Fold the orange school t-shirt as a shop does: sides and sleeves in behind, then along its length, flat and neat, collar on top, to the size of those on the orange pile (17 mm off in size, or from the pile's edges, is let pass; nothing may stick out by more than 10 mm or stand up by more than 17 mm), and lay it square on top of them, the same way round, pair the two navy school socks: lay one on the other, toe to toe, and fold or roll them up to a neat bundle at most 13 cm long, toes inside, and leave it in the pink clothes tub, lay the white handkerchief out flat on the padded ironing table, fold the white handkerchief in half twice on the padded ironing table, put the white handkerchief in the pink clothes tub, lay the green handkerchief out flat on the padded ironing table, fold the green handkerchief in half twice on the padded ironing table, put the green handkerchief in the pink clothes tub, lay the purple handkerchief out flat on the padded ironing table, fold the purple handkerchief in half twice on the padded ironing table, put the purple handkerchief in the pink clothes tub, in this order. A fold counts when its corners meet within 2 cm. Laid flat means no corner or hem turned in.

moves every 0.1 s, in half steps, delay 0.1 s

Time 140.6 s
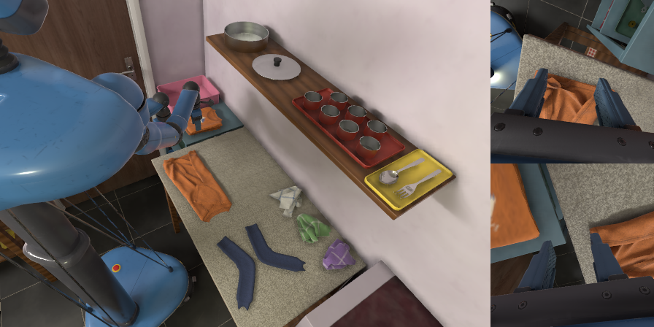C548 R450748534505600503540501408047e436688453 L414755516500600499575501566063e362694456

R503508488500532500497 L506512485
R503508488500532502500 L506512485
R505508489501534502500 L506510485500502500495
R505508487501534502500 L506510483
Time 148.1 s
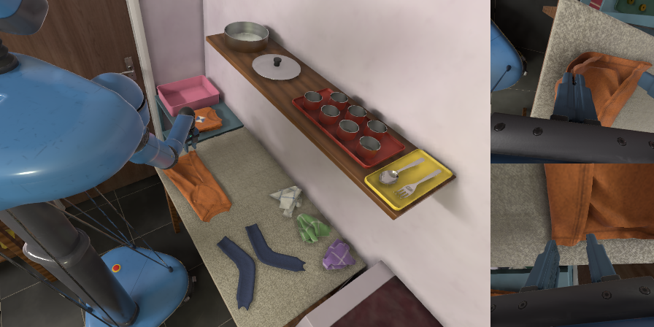C548 R441772514500600499424500435037e432703435 L408764487521596518573473563003e337715423

hold
hold
R500512498
R500522498
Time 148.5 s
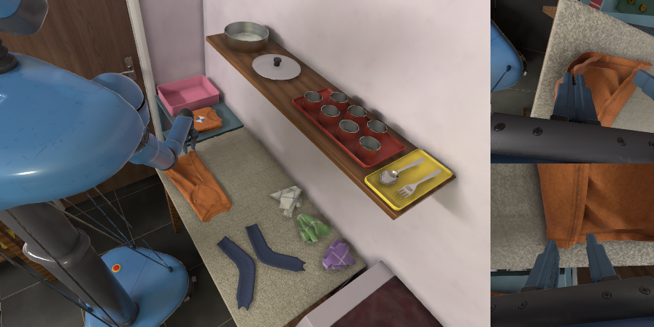C548 R441774513500600499424500435037e432703435 L408764487521596518573473563003e337715423

R500524498
R500524498
R501526496
R502522499500500498494
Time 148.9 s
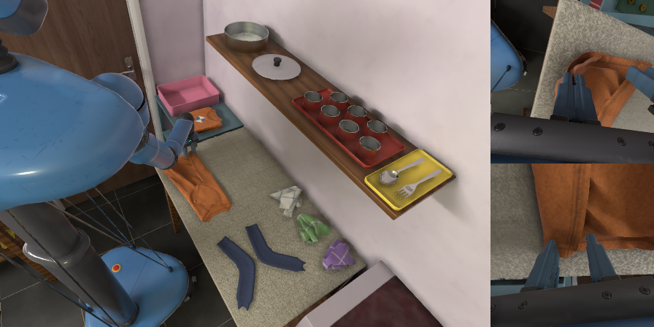C548 R441779513500600499424500435037e433702436 L408764487521596518573473563003e337715423

R502512500
R503504503500500500487
R503500503
R503500503500500500494
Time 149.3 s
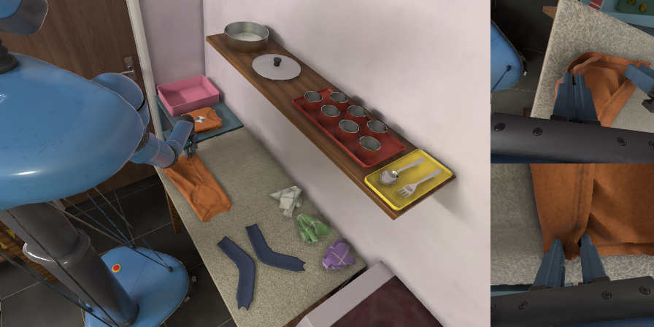C548 R442781513500600499424500435024e433702437 L408764487521596518573473563003e337715423

R503500503
R503498503502500500494
R503498503
R503500503500500500496
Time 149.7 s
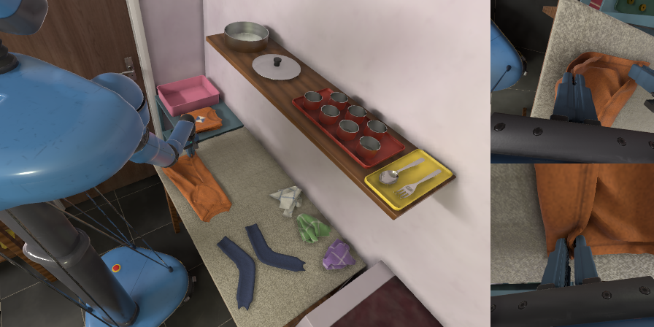C548 R442781514500600500424500435012e433701437 L408764487521596518573473563003e337715423

R505500503
R505500503500500500495
R503500503
hold
